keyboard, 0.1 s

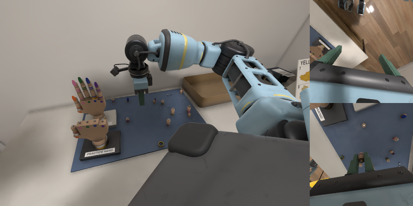R -55 331 407, 1 100 0, -19 0 98, 16. L -262 120 -103, 0 100 0, -61 0 -79, 110. Base. Head -52 40. Camera 487, 0 64 76, 100 0 0

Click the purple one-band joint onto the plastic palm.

R> a17 r8 s14 x16
